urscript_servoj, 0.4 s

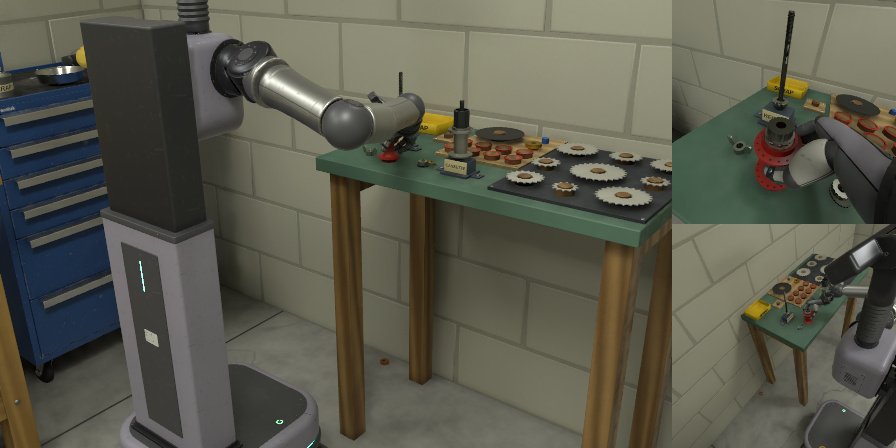R joints 126 109 42 121 -78 -37 17, 407 -248 896, 2 65 -76, 100 -2 1, 19, tips 13 21 104, 18 52 105, 3 53 105, -10 59 102. Torso joints 749. Base. Camera -960 -1235 1390, 70 60 -38, 64 -77 -3
servoj([2.2012, 1.9067, 0.7258, 2.1132, -1.3556, -0.6524, 0.2899])
rq_move(196)
set_thumb([0.013, 0.021, 0.104])
set_index([0.018, 0.052, 0.105])
set_middle([0.003, 0.053, 0.105])
set_ring([-0.010, 0.059, 0.102])
set_torso([0.749])
set_base([0.000, 0.000, 0.0000])

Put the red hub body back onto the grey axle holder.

servoj([2.2020, 1.9168, 0.7975, 2.1369, -1.3616, -0.7125, 0.3379])
rq_move(246)
set_thumb([0.014, 0.042, 0.097])
set_index([0.017, 0.040, 0.101])
set_middle([0.003, 0.046, 0.102])
set_ring([-0.010, 0.056, 0.102])
set_base([0.000, 0.000, 0.0003])
